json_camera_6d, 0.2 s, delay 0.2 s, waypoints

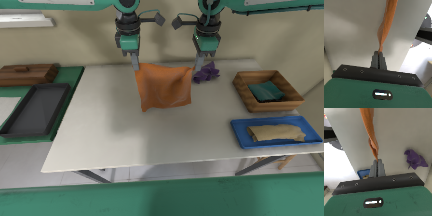R 133 -154 502, 0 60 80, -6 -80 60, 2. L -94 -152 491, 1 60 80, 5 80 -60, 2. Head -3 53. Camera 573, 0 -60 -80
{"right": {"position": [0.133, -0.154, 0.502], "rotation": [-0.998, 0.045, -0.036, -0.058, -0.795, 0.604], "gripper": 0.002}, "left": {"position": [-0.094, -0.152, 0.491], "rotation": [0.999, -0.047, 0.028, 0.054, 0.797, -0.601], "gripper": 0.002}, "head": [-0.050, 0.923]}

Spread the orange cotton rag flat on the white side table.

{"right": {"position": [0.124, -0.159, 0.560], "rotation": [-0.998, 0.042, -0.039, -0.057, -0.798, 0.601], "gripper": 0.002}, "left": {"position": [-0.106, -0.161, 0.544], "rotation": [0.998, -0.048, 0.028, 0.056, 0.799, -0.599], "gripper": 0.001}, "head": [-0.049, 0.923]}
